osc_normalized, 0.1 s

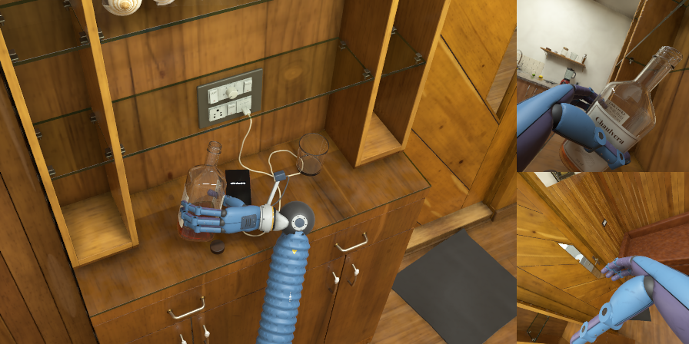R 574 -55 555, 51 80 -30, 76 -59 -27, 116, tips 15 -27 139, 23 111 142, 6 111 142, -11 111 137. L 437 817 124, 19 96 -19, 87 -25 -41, 87, tips 15 13 141, 22 -88 142, 5 -89 142, -11 -89 138. Camera -402 411 1331, 62 19 -76, 33 -94 3

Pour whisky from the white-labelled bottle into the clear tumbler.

[0.000, 0.001, 0.000, 0.000, 0.000, 0.000, -1.00, 0.000, 0.000, 0.000, 0.000, 0.000, 0.000, 0.000, 0.000, 0.000, 0.000, 0.000, 0.000, 0.045, -0.058, 0.001, 0.009, 0.094, 0.012, -0.24, 0.000, 0.000, 0.000, 0.000, 0.000, 0.000, 0.000, 0.000, 0.000, 0.000, 0.000, 0.000]
